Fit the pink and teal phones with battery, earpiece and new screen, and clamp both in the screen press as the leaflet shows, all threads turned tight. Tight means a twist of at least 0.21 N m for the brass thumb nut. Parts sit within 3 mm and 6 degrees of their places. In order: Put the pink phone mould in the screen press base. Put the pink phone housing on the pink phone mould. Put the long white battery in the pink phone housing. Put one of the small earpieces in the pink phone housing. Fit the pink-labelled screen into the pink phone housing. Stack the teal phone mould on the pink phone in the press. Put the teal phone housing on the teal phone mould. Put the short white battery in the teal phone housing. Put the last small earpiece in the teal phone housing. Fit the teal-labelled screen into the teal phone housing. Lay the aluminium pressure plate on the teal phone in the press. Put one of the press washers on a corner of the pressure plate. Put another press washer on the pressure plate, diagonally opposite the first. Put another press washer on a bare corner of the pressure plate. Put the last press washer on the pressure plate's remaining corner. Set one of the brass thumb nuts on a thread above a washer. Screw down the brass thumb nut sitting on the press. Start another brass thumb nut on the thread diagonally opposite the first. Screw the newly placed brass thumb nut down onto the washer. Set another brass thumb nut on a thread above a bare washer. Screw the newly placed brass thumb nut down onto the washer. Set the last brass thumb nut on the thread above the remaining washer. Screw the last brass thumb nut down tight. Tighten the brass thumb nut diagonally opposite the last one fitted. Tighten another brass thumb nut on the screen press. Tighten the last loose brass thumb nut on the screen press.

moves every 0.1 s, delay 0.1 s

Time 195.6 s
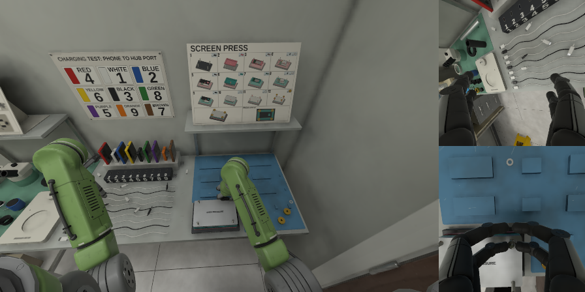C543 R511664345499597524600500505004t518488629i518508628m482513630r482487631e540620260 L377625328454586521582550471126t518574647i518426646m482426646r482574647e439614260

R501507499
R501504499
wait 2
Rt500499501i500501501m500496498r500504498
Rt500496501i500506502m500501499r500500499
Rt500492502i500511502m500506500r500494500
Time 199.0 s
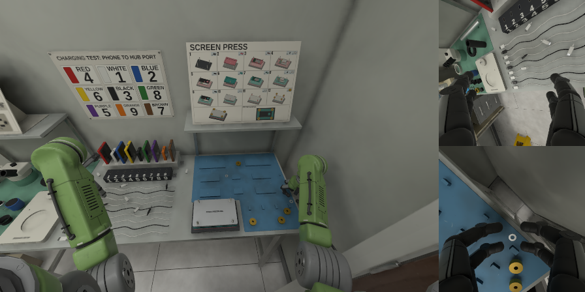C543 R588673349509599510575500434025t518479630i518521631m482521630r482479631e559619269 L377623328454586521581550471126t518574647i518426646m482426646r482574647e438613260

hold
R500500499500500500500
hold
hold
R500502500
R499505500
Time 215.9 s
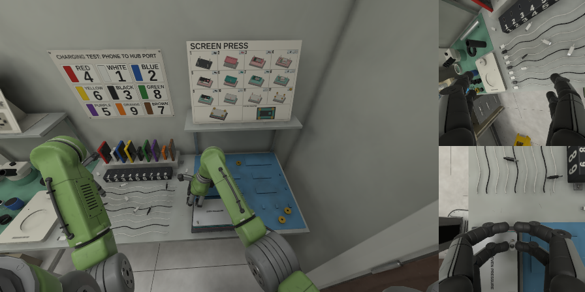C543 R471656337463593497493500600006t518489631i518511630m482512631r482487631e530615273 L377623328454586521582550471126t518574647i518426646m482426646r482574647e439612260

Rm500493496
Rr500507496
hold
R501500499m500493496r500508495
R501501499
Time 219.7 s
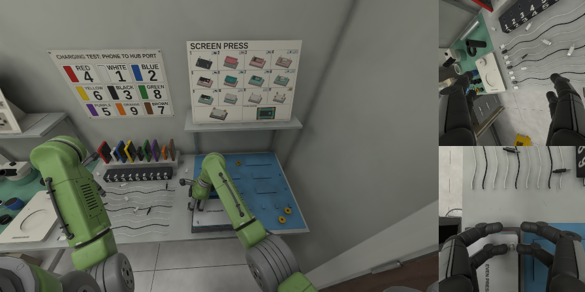C543 R471663337462593497492500600026t518479631i518521630m482515626r482484626e531618272 L377623328454586521581550471126t518574647i518426646m482426646r482574647e439612260

Rr500496504
Rr500497502
R501495499m500501501
R501490499
R501483499
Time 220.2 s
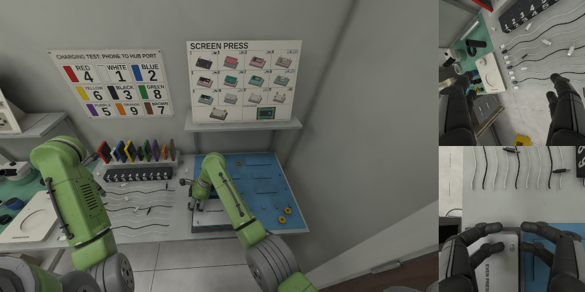C543 R471662337462592497492500600026t518479631i518521630m482521630r482479630e531617272 L377623328454586521582550471126t518574647i518426646m482426646r482574647e439612260

R501478499
R501480499
R501486499
R501492499
hold
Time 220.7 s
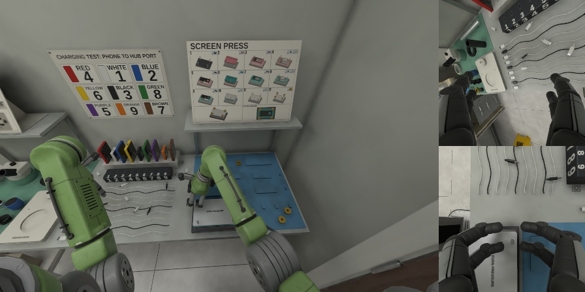C543 R471654337462593497492500600026t518479631i518521630m482521630r482479630e530614273 L377623328454586521582550471126t518574647i518426646m482426646r482574647e439612260

hold
hold
Rt500498502i500502502m500502502r500498502
Rt500487511i500513511m500513511r500487511
Rt500472516i500532517m500533517r500468517
Rt500458513i500541514m500541514r500459514
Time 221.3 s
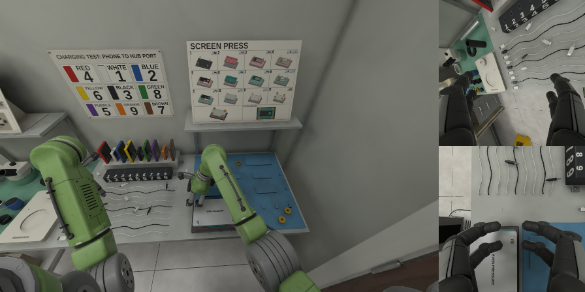C543 R471654337462593497492500600052t518466641i518534641m482534642r482466641e530614273 L377623328454586521582550471126t518574647i518426646m482426646r482574647e439612260

Rt500465506i500536506m500536506r500464506
Rt500474499i500525499m500525499r500475499
Rt500488498
Rt500494499r500494499
hold
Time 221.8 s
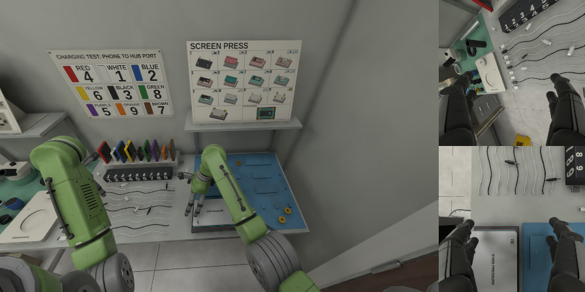C543 R471654337462593497492500600126t518426646i518574646m482574647r482426646e530614273 L377623328454586521582550471126t518574647i518426646m482426646r482574647e439612260

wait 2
R502495501500501500500t500508500i500494500m500494500r500506500
R505491505500502501500t500513500i500488500m500488500r500512500
R513489515500506502500t500512500i500488500m500488500r500512500
R522490525500511504500t500509500i500489500m500489500r500511500
R530494534501515505500t500506500i500488500m500489500r500511500
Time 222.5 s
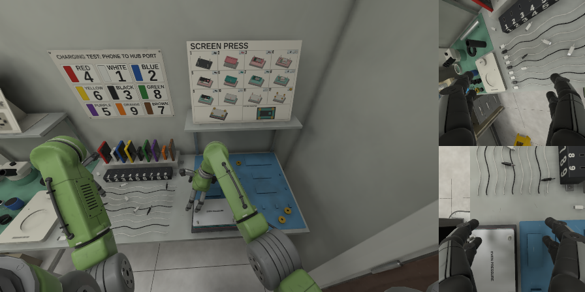C543 R474650342460592499498500600107t518439647i518562647m482562647r482438647e532612276 L377623328454586521582550471126t518574647i518426646m482426646r482574647e439612260

R534498539501518506500t500504500i500488500m500488500r500511500
R537500540501519506500t500505500i500488500m500489500r500511500
R538503540502520506500t500506500i500488500m500489500r500511500
R538505539503521506500t500508500i500488500m500488500r500511500
R538507538503521505500t500508500i500488500m500488500r500512500e514511507 Le500499501
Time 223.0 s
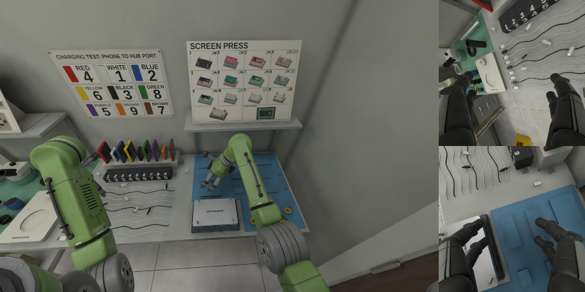C543 R492650363453587515531501595081t518448647i518544647m482546647r482454647e540613281 L377623328454586521582550471126t518574647i518426646m482426646r482574647e439612260

R538508538504521505500t500509500i500488500m500488500r500512500
R537510539504522505500t500509500i500489500m500488500r500512500
R536511540505521505500t500509500i500495500m500495500r500505500
R534513539505520505500t500510500i500496500m500495500r500505500
R533514540506520504500t500512500r500504500
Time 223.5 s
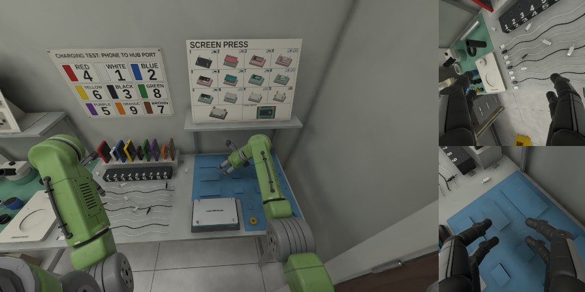C543 R511654385454581537563501577053t518461647i518530647m482531647r482468647e546616286 L377622328454586521581550471126t518574647i518426646m482426646r482574647e439611260

R531515540506519504500t500504499i500491498m500491498r500509498
R526516535505516503500t500515496i500475492m500475492r500525492
R521516529505513502500t500502500i500499500m500498500r500502500
R512513517504508501500t500501501i500507502m500507502r500494502
R505510506502504501500
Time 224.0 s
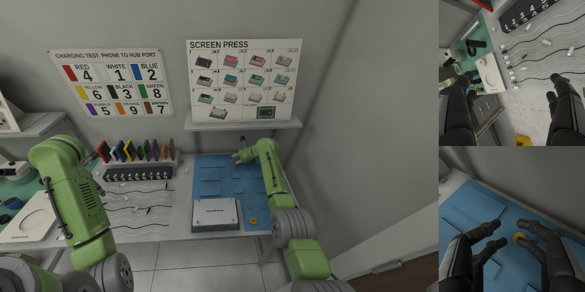C543 R525662404462575554582501557027t518475645i518517644m482517644r482482644e549616293 L377622328454586521581550471126t518574647i518426646m482426646r482574647e439611260

R502505501r500493501
hold
R500500499
hold
hold
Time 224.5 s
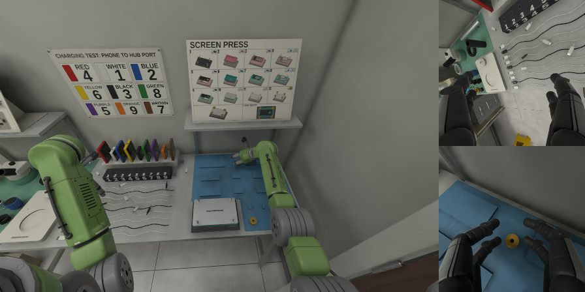C543 R525665405463574555583500555040t518472647i518528647m482528647r482472646e549617293 L377622328454586521581550471126t518574647i518426646m482426646r482574647e439611260

hold
R500502499
R499506499501501499500
R499509499
R500510499
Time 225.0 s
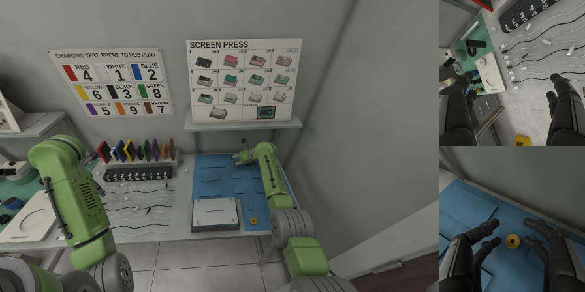C543 R525667405464574556584499555040t518472647i518528647m482528647r482472646e549618292 L377622328454586521581550471126t518574647i518426646m482426646r482574647e439611260

R501508500
R501506499
hold
hold
R500499499
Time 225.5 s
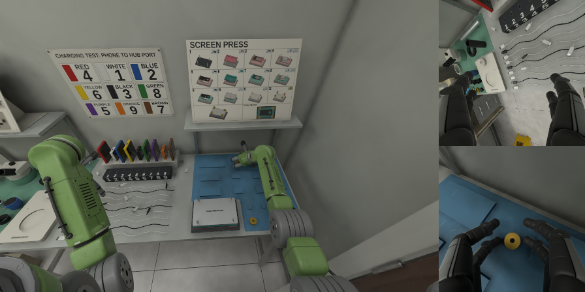C543 R525670405464574556584499555040t518472647i518528647m482528647r482472646e549619292 L377622328454586521581550471126t518574647i518426646m482426646r482574647e439611260

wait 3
Rt500505500i500495500m500495500r500505500
hold
Rt500505500i500495500m500495500
Rt500505500i500495500m500495500r500505500
Rt500505500i500495500m500495500r500505500
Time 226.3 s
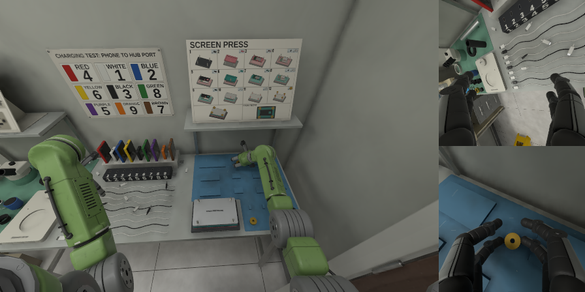C543 R525670405464574556584499555028t518478647i518522647m482523647r482477646e549619292 L377622328454586521581550471126t518574647i518426646m482426646r482574647e439611260

Rt500501500i500499500m500498500r500501500
Rt500504498i500494498m500492497r500506498
Rt500508496i500487495m500485494r500514495
Rt500512495i500481492m500480492r500520492
Rt500511495i500483492m500478491r500522491
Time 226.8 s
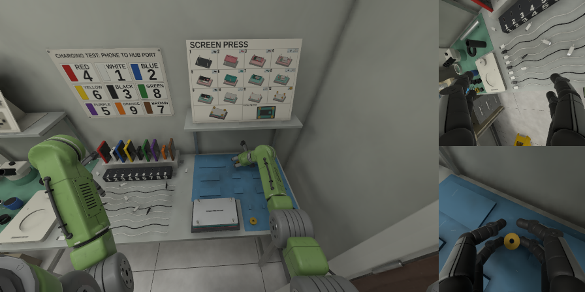C543 R525670405464574556584499555005t518488643i518509642m482520646r482480646e549619292 L377622328454586521581550471126t518574647i518426646m482426646r482574647e439611260

Rt500506497i500490495
Rt500491505i500514507m500499501r500502501
Ri500515507
R500497499
R500495499m500497500r500504500
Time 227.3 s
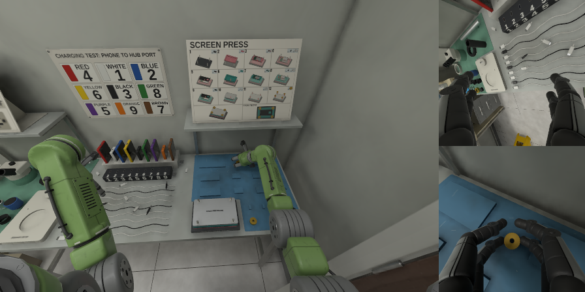C543 R525670405464574556584499554018t518483647i518516646m482521647r482479647e549618292 L377622328454586521581550471126t518574647i518426646m482426646r482574647e439611260

R500490495500498500500t500499500m500496499
R498485489500496500500m500495499r500505499
R495482478500493501500
R491481464500488501500m500494499r500505498
R489482454501484501500r500506498
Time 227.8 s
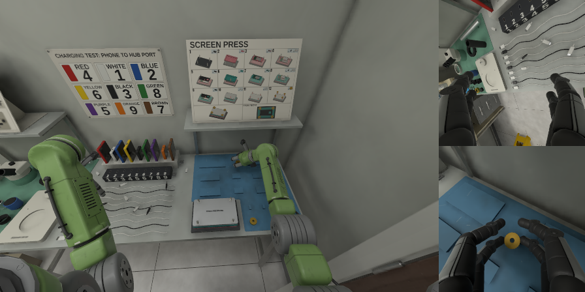C543 R523663396458574553578500563020t518482647i518518647m482521648r482479648e549620286 L377622327454586521582550471126t518574647i518426646m482426646r482574647e439611259

R488483450500482500500m500494498
R487484450499481500500m500493498r500506498
R487484450499480500500r500507498
R487485449499480501500m500492498
R487486449499480500500m500492497r500508497
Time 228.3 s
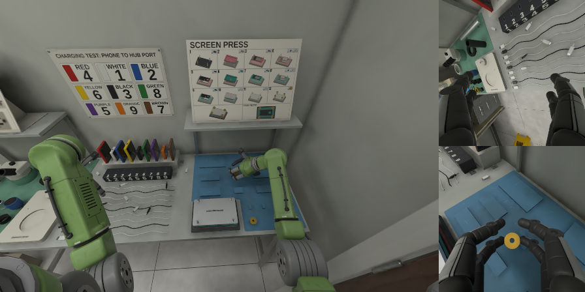C543 R516654370444574537554499584021t518482647i518518647m482521648r482479647e550622271 L377622328454586521582550471126t518574647i518426646m482426646r482574647e439611260

R488486449499480500500
R488486448498480500500m500491497e500499481 Le500499500
R489489452498482500500r500509497
R491494459499484500500m500491497
R494499470499488501500
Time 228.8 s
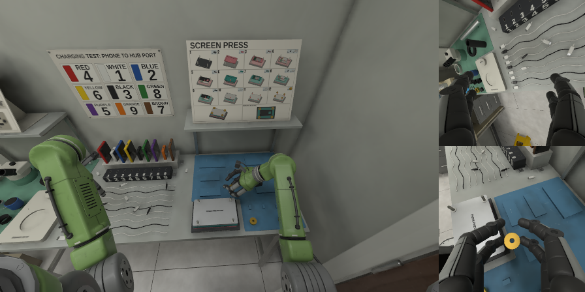C543 R510649345436575518525499597021t518482647i518518647m482520647r482480647e550623259 L377622328454586521582550471126t518574647i518426646m482426646r482574647e439611260

R497503484499493501500m500490497r500510497
R499505493
hold
R500501498499499500500m500489497r500511497
R500500499
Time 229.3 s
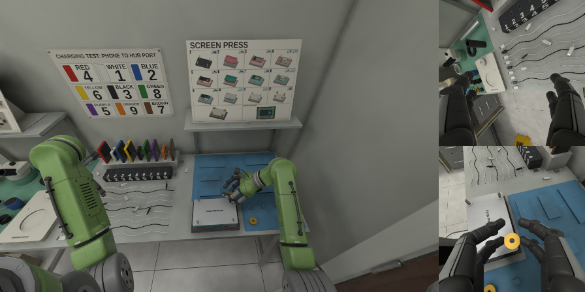C543 R509650340434574513519500598021t518482647i518518647m482520647r482480647e549623258 L377622328454586521581550471126t518574647i518426646m482426646r482574647e439611260

Rm500489496
Rr500512496
Rm500488496
hold
Rm500488496r500513496
R501500499
R502502498m500487496
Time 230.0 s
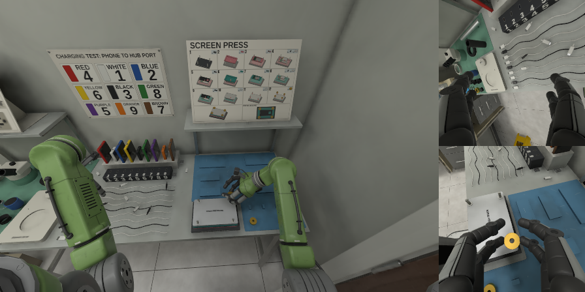C543 R509651340434574512519500598021t518482647i518518647m482520647r482480647e549623258 L377622328454586521581550471126t518574647i518426646m482426646r482574647e439611260

R502504498501500500500r500514496
R502505499
Rr500514495
R501501499m500486495
Rr500515495
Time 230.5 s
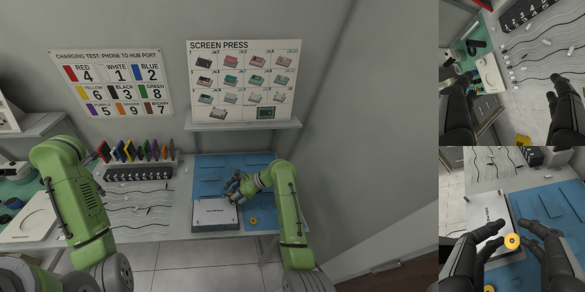C543 R509653340434574513519500598021t518482647i518518647m482520647r482480647e550623257 L377622328454586521581550471126t518574647i518426646m482426646r482574647e439611260

hold
Rm500485495r500515495
hold
Rr500515494
hold
Rm500484495r500516494
R500500499
R500502499m500484494
R501503499m500483494
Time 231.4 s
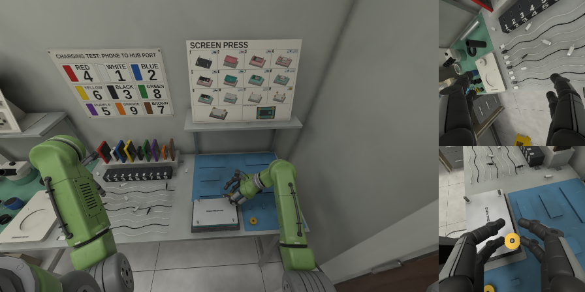C543 R509653340434574513519500598021t518482647i518518647m482520647r482480647e550624257 L377622328454586521581550471126t518574647i518426646m482426646r482574647e439611260

R501503499r500516494
R501503499
R500505499r500517494
R500506499m500482494
R501506499
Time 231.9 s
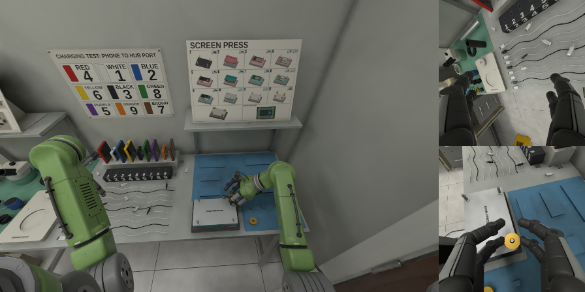C543 R509655340434574513519500598021t518482647i518518647m482520647r482480647e550625257 L377622328454586521581550471126t518574647i518426646m482426646r482574647e439611260

R501504499m500482493
hold
Rm500482493r500518494
R501500499499500500500m500481493
hold
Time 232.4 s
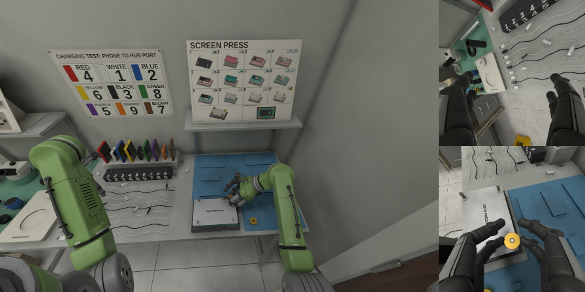C543 R509657340434574512519500598021t518482647i518518647m482520647r482480647e550625257 L377622328454586521582550471126t518574647i518426646m482426646r482574647e439611260

hold
Rt500494500i500506500m500487494r500513494
Rt500489500i500511500m500493495r500507495
Rm500495495r500505495
Rm500496496r500503496
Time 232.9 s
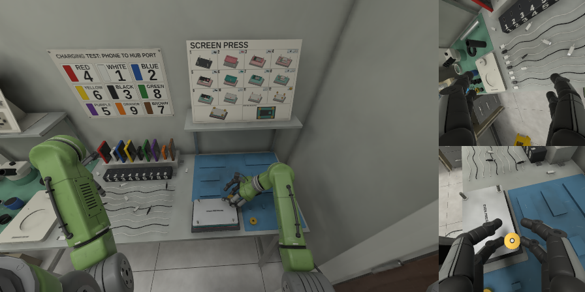C543 R509657340434574512519500598038t518473647i518527647m482521645r482480645e550625257 L377622328454586521582550471126t518574647i518426646m482426646r482574647e439611260

Rm500497497r500502498
R502499499m500498498r500500499
Rm500499499r500499500
Rm500501501r500498501
Rm500502501r500497501
